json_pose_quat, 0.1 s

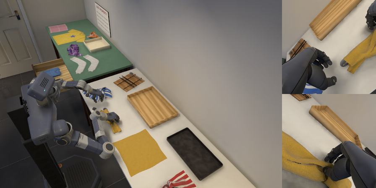R 489 -26 831, 21 2 -98, 97 10 21, 17, tips 15 32 124, 22 63 127, 4 66 126, -14 67 123, -29 68 110. L 449 199 902, 0 0 -100, -98 18 0, 34, tips 15 -22 125, 21 -71 126, 4 -71 125, -13 -72 122, -28 -73 109. Base. Camera 109 -1142 2159, 38 65 -66, 86 -50 0
{"right": {"position": [0.489, -0.026, 0.831], "rotation": [0.071, 0.666, 0.738, 0.079], "gripper": 0.017, "thumb": [0.015, 0.032, 0.124], "index": [0.022, 0.063, 0.127], "middle": [0.004, 0.066, 0.126], "ring": [-0.014, 0.067, 0.123], "little": [-0.029, 0.068, 0.110]}, "left": {"position": [0.449, 0.199, 0.902], "rotation": [0.000, -0.642, 0.767, -0.001], "gripper": 0.034, "thumb": [0.015, -0.022, 0.125], "index": [0.021, -0.071, 0.126], "middle": [0.004, -0.071, 0.125], "ring": [-0.013, -0.072, 0.122], "little": [-0.028, -0.073, 0.109]}, "base": [0.000, 0.000, 0.000]}

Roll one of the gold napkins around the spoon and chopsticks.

{"right": {"position": [0.489, -0.026, 0.830], "gripper": 0.046, "thumb": [0.015, 0.013, 0.124], "index": [0.020, 0.075, 0.126], "middle": [0.004, 0.075, 0.126], "ring": [-0.012, 0.074, 0.122], "little": [-0.028, 0.075, 0.109]}, "left": {"thumb": [0.015, -0.022, 0.124], "index": [0.022, -0.071, 0.126], "ring": [-0.012, -0.072, 0.122]}}
